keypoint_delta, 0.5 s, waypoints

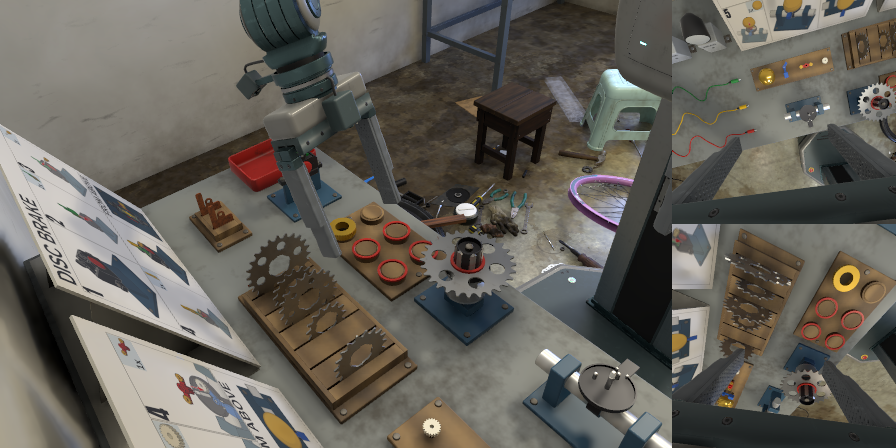R -5 444 516, 28 92 -27, 62 5 79, 116. L 253 267 235, 0 100 0, -50 0 87, 128. Base. Camera 1430, -5 66 75, 100 8 0

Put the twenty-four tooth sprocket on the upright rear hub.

R368536554500469467550458416 L500500501499499500499499500 B500500500
